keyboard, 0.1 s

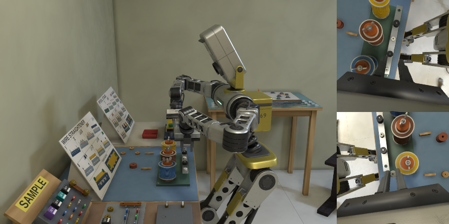R 35 595 1670, 3 91 -42, -100 0 -6, 17. L 71 590 1429, 1 90 43, 100 0 -3, 31. Base. Camera 733, -1 28 96, 100 2 0

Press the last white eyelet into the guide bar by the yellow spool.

R> d11 f12 s9 q1 x8
